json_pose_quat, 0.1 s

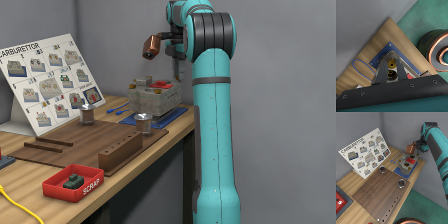R 703 -329 129, 0 0 -100, -100 -1 0, 22. Camera -736 672 539, 80 -53 -30, -55 -83 0
{"arm": {"position": [0.703, -0.329, 0.129], "rotation": [0.001, -0.711, 0.703, 0.000], "gripper": 0.022}}

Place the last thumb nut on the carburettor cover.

{"arm": {"position": [0.703, -0.329, 0.126], "rotation": [0.001, -0.702, 0.712, 0.001], "gripper": 0.000}}
